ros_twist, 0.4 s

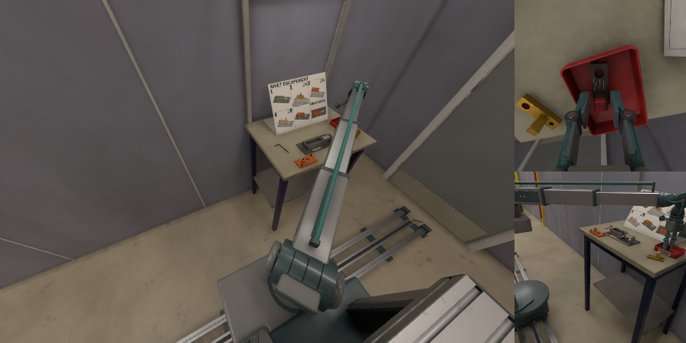R 674 -809 893, 0 0 -100, 98 -21 0, 29. Base. Camera 24 137 1558, 58 -27 -77, -43 -90 0

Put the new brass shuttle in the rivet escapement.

twist: {linear: {x: -0.002, y: 0.001, z: 0.068}, angular: {x: 0.00, y: 0.00, z: -0.04}}
gripper: {position: 0.029}
cmd_vel: {linear: {x: 0.000, y: 0.000}, angular: {z: 0.000}}
